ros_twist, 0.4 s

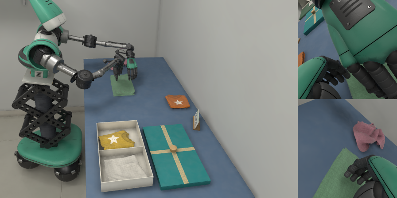R 523 -29 68, 1 -1 -100, -2 100 -1, 58, tips 15 10 125, 21 83 125, 4 83 125, -13 84 121, -27 86 109. L 625 -26 67, -1 0 -100, -3 100 0, 58, tips 15 -10 124, 21 -83 126, 4 -83 125, -13 -84 122, -27 -86 109. Base. Camera 356 -1834 990, 20 83 -52, 98 -19 7

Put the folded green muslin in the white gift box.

right_twist: {linear: {x: 0.001, y: -0.001, z: -0.061}, angular: {x: 0.00, y: 0.00, z: 0.00}}
right_gripper: {position: 0.058}
right_thumb: {thumb_x: 0.000, thumb_y: 0.000, thumb_z: 0.000}
right_index: {index_x: 0.000, index_y: 0.000, index_z: 0.000}
right_middle: {middle_x: 0.000, middle_y: 0.000, middle_z: 0.000}
right_ring: {ring_x: 0.000, ring_y: 0.000, ring_z: 0.000}
right_little: {little_x: 0.000, little_y: 0.000, little_z: 0.000}
left_twist: {linear: {x: 0.001, y: -0.001, z: -0.059}, angular: {x: 0.00, y: 0.00, z: 0.00}}
left_gripper: {position: 0.058}
left_thumb: {thumb_x: 0.000, thumb_y: 0.000, thumb_z: 0.000}
left_index: {index_x: 0.000, index_y: 0.000, index_z: 0.000}
left_middle: {middle_x: 0.000, middle_y: 0.000, middle_z: 0.000}
left_ring: {ring_x: 0.000, ring_y: 0.000, ring_z: 0.000}
left_little: {little_x: 0.000, little_y: 0.000, little_z: 0.000}
cmd_vel: {linear: {x: 0.000, y: 0.000}, angular: {z: 0.000}}
